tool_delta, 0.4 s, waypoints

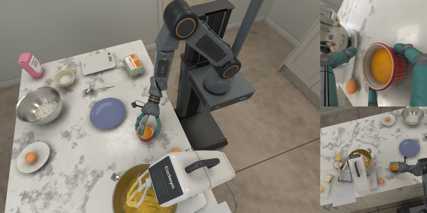R -98 764 325, -29 51 -81, 17 86 48, 87, tips 0 -46 147, 48 24 147, -49 25 147. Camera 813, -2 85 52, 100 3 0

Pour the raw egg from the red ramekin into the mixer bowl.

R503452481500500500485t500500500i486496499m514495499
